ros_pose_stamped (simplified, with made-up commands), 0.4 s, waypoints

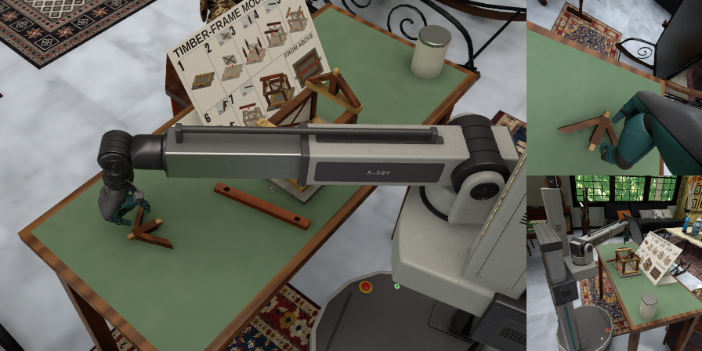R 693 304 73, -27 -41 -87, 60 64 -49, 21, tips 15 20 122, 15 76 123, 6 36 87, -9 32 78, -18 32 70. Base. Camera 93 881 1188, 27 -57 -78, -90 -43 0
pose: {position: {x: 0.6934, y: 0.3037, z: 0.0731}, orientation: {x: -0.345, y: -0.903, z: 0.251, w: 0.056}}
gripper: {position: 0.0212}
thumb: {thumb_x: 0.0151, thumb_y: 0.0197, thumb_z: 0.1218}
index: {index_x: 0.0147, index_y: 0.0756, index_z: 0.1232}
middle: {middle_x: 0.0062, middle_y: 0.0364, middle_z: 0.0867}
ring: {ring_x: -0.0086, ring_y: 0.0315, ring_z: 0.0783}
little: {little_x: -0.0183, little_y: 0.0321, little_z: 0.0704}
base: {forward: 0.0000, left: 0.0000, turn_left: 0.000}

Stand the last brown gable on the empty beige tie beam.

pose: {position: {x: 0.6978, y: 0.3110, z: 0.0730}, orientation: {x: -0.566, y: -0.792, z: 0.224, w: 0.043}}
gripper: {position: 0.0211}
thumb: {thumb_x: 0.0148, thumb_y: 0.0194, thumb_z: 0.1223}
index: {index_x: 0.0146, index_y: 0.0755, index_z: 0.1233}
middle: {middle_x: 0.0067, middle_y: 0.0361, middle_z: 0.0866}
ring: {ring_x: -0.0086, ring_y: 0.0314, ring_z: 0.0778}
little: {little_x: -0.0180, little_y: 0.0323, little_z: 0.0710}
base: {forward: 0.0000, left: -0.0001, turn_left: 0.000}
